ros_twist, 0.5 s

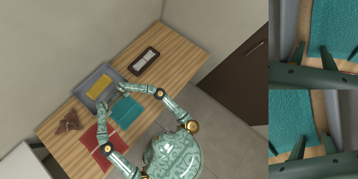R 707 -106 14, -6 2 -100, 100 -2 -6, 39. L 698 103 14, -7 0 -100, -100 -4 7, 39. Base. Camera 382 69 1180, 25 -22 -94, -71 -70 -2

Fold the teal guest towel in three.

right_twist: {linear: {x: -0.009, y: 0.001, z: 0.000}, angular: {x: 0.00, y: 0.00, z: 0.00}}
right_gripper: {position: 0.021}
left_twist: {linear: {x: -0.007, y: 0.000, z: -0.002}, angular: {x: -0.01, y: 0.00, z: 0.00}}
left_gripper: {position: 0.021}
cmd_vel: {linear: {x: 0.000, y: 0.000}, angular: {z: 0.000}}
